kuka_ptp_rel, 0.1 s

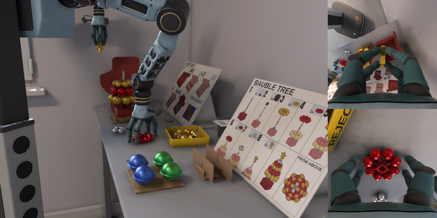R joints 61 62 -122 109 -133 45 75, 286 -287 778, 0 1 -100, -99 10 0, 96, tips 19 -56 131, 19 56 131, -19 56 131, -19 -56 131. L joints 83 31 -72 80 -99 103 70, 544 157 1130, -1 0 -100, 92 39 -1, 5, tips 19 12 130, 19 -9 130, -19 -11 130, -19 10 130. Torso joints 824. Base. Camera -596 -904 1168, 83 49 -25, 51 -86 0

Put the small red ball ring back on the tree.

R: GRIP(71.0)
L: GRIP(0.0)
